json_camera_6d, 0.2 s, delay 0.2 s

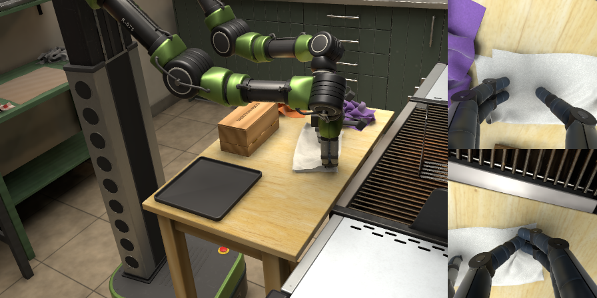R 272 29 1202, 12 83 54, -26 55 -79, 0, tips 0 -5 144, 12 2 147, -12 3 145. L 279 -46 1336, 11 86 50, -32 51 -80, 38, tips 0 28 145, 12 -27 147, -12 -27 147. Base. Camera 687, -11 -85 -51
{"right": {"position": [0.272, 0.029, 1.202], "rotation": [0.958, 0.039, -0.283, -0.257, 0.550, -0.795], "gripper": 0.000, "thumb": [0.000, -0.005, 0.144], "index": [0.012, 0.002, 0.147], "middle": [-0.012, 0.003, 0.145]}, "left": {"position": [0.279, -0.046, 1.336], "rotation": [0.940, 0.077, -0.332, -0.323, 0.508, -0.798], "gripper": 0.038, "thumb": [0.000, 0.028, 0.145], "index": [0.012, -0.027, 0.147], "middle": [-0.012, -0.027, 0.147]}, "base": [0.000, 0.000, 0.000]}

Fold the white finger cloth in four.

{"right": {"position": [0.271, 0.031, 1.199], "rotation": [0.958, 0.038, -0.283, -0.256, 0.549, -0.795], "gripper": 0.044, "thumb": [0.000, -0.031, 0.145], "index": [0.012, 0.030, 0.146], "middle": [-0.012, 0.029, 0.146]}, "left": {"position": [0.279, -0.045, 1.336], "rotation": [0.940, 0.077, -0.331, -0.323, 0.507, -0.799], "gripper": 0.038, "thumb": [0.000, 0.029, 0.145], "index": [0.012, -0.028, 0.147], "middle": [-0.012, -0.027, 0.146]}, "base": [0.000, 0.000, 0.000]}
